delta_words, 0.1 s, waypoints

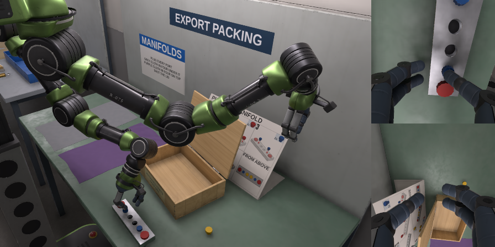R 315 464 684, 0 100 0, -69 0 -72, 26, tips 0 -22 146, 12 21 147, -12 20 146. L -197 828 743, -2 100 -2, -78 -2 -62, 27, tips 0 24 144, 12 -20 146, -12 -21 146. Base. Camera 871, 0 54 84, 100 -1 0

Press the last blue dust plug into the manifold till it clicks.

R right 4 down 2 near 1 tipaway 0 close 1t500501500i500500500m500500500 L right 3 down 22 away 4 tipaway 1 ccw 1 tipright 1 close 1t500498502i500500500m500499500 B500500500
